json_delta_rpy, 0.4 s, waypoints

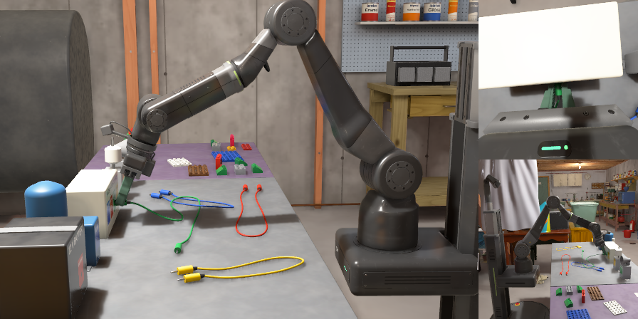R 706 40 814, 38 2 -93, 7 -100 1, 13. Base. Camera 421 1417 1189, 0 -98 -20, -100 0 -1

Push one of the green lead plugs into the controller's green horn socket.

{"arm": {"position": {"x": -1.6, "y": 0.1, "z": 1.4}, "rotation": {"roll": 0.1, "pitch": 0.1, "yaw": 0.1}, "grip": 0.29}, "base": {"forward": -0.2, "left": 0.0, "turn_left": 0.0}}
